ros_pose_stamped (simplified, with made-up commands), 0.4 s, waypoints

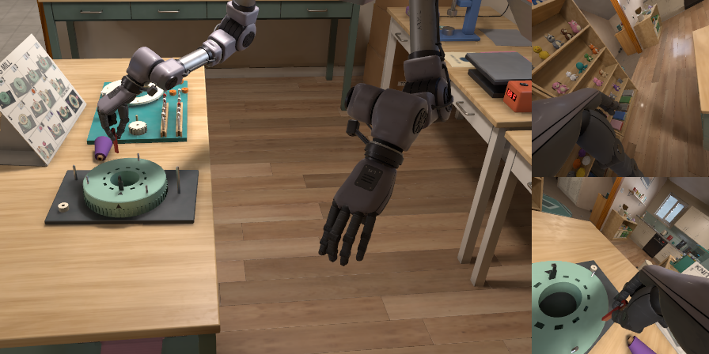R 438 -415 149, 7 0 -100, 90 -42 6, 0, tips 15 39 124, 21 54 125, 5 45 63, -12 43 56, -28 40 51. L 592 424 327, 0 0 -100, -100 0 0, 96, tips 15 12 123, 26 -105 124, 5 -106 125, -16 -106 122, -40 -102 103. Base. Camera 1294 782 947, -66 -51 -55, -62 78 3
right_pose: {position: {x: 0.4380, y: -0.4151, z: 0.1486}, orientation: {x: 0.843, y: 0.536, z: 0.029, w: 0.017}}
right_gripper: {position: 0.0000}
right_thumb: {thumb_x: 0.0147, thumb_y: 0.0387, thumb_z: 0.1239}
right_index: {index_x: 0.0210, index_y: 0.0536, index_z: 0.1251}
right_middle: {middle_x: 0.0050, middle_y: 0.0447, middle_z: 0.0630}
right_ring: {ring_x: -0.0118, ring_y: 0.0433, ring_z: 0.0555}
right_little: {little_x: -0.0277, little_y: 0.0400, little_z: 0.0507}
left_pose: {position: {x: 0.5923, y: 0.4245, z: 0.3270}, orientation: {x: -0.707, y: 0.707, z: 0.000, w: 0.001}}
left_gripper: {position: 0.0960}
left_thumb: {thumb_x: 0.0150, thumb_y: 0.0120, thumb_z: 0.1231}
left_index: {index_x: 0.0259, index_y: -0.1054, index_z: 0.1244}
left_middle: {middle_x: 0.0050, middle_y: -0.1062, middle_z: 0.1253}
left_ring: {ring_x: -0.0161, ring_y: -0.1063, ring_z: 0.1217}
left_little: {little_x: -0.0397, little_y: -0.1020, little_z: 0.1032}
base: {forward: 0.0000, left: 0.0000, turn_left: 0.000}

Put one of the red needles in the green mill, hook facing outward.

right_pose: {position: {x: 0.4980, y: -0.3834, z: 0.1436}, orientation: {x: 0.967, y: 0.252, z: 0.017, w: 0.030}}
right_gripper: {position: 0.0004}
right_thumb: {thumb_x: 0.0168, thumb_y: 0.0485, thumb_z: 0.1208}
right_index: {index_x: 0.0200, index_y: 0.0441, index_z: 0.1211}
right_ring: {ring_x: -0.0117, ring_y: 0.0429, ring_z: 0.0559}
right_little: {little_x: -0.0275, little_y: 0.0400, little_z: 0.0507}
left_pose: {position: {x: 0.5924, y: 0.4244, z: 0.3271}, orientation: {x: -0.707, y: 0.707, z: 0.000, w: 0.000}}
